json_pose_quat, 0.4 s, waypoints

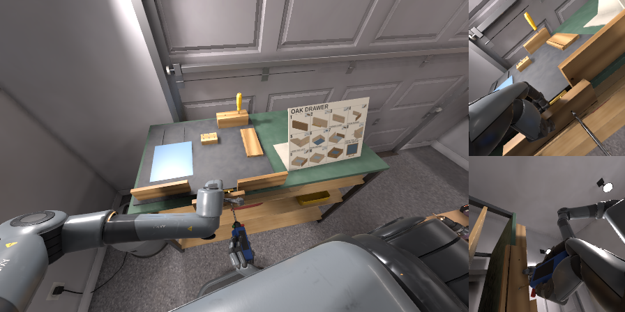R 256 -93 -6, 99 -14 7, 7 81 59, 36, tips 17 20 123, 26 71 125, 6 75 125, -14 67 121. L 427 -66 30, -1 -1 -100, -98 20 1, 11, tips 17 -33 123, 25 -62 124, 6 -61 125, -14 -60 121. Base. Camera 123 -26 635, 62 -22 -75, -33 -94 0
{"right": {"position": [0.256, -0.093, -0.006], "rotation": [0.709, 0.255, 0.632, 0.178], "gripper": 0.036, "thumb": [0.017, 0.020, 0.123], "index": [0.026, 0.071, 0.125], "middle": [0.006, 0.075, 0.125], "ring": [-0.014, 0.067, 0.121]}, "left": {"position": [0.427, -0.066, 0.030], "rotation": [0.007, 0.632, -0.775, -0.002], "gripper": 0.011, "thumb": [0.017, -0.033, 0.123], "index": [0.025, -0.062, 0.124], "middle": [0.006, -0.061, 0.125], "ring": [-0.014, -0.060, 0.121]}, "base": [0.000, 0.000, 0.000]}

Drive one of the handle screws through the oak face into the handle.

{"right": {"position": [0.261, -0.092, -0.006], "rotation": [0.709, 0.258, 0.632, 0.176], "gripper": 0.022, "thumb": [0.023, 0.063, 0.106], "index": [0.024, 0.041, 0.113], "middle": [0.005, 0.056, 0.117], "ring": [-0.014, 0.066, 0.121]}, "left": {"position": [0.428, -0.066, 0.030], "gripper": 0.000, "thumb": [0.023, -0.075, 0.100], "index": [0.023, -0.036, 0.112], "middle": [0.006, -0.047, 0.118], "ring": [-0.015, -0.054, 0.119]}}
